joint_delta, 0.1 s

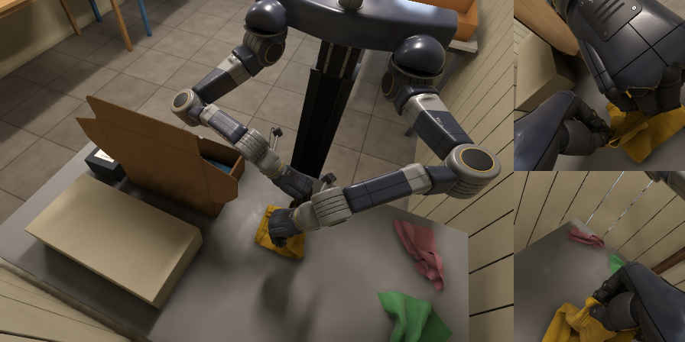R joints 32 62 -81 100 87 -60 -32, 397 51 921, 0 20 -98, 0 98 20, 0, tips 15 38 124, 22 52 126, 3 48 125, -13 47 122, -27 49 109. L joints 26 90 -96 75 109 -66 -46, 513 55 914, 1 21 -98, 0 98 21, 0, tips 14 -41 125, 22 -50 126, 5 -52 125, -12 -47 122, -27 -49 109. Torso joints 552. Base. Camera 848 81 1642, -55 -21 -81, -40 92 4

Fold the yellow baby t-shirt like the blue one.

R445535509488480494564500t505536481i497476489m502491494l499500500 L544498513512529495463500t506462479i496522489m500512494r500500500l500500500 T496 B500500500
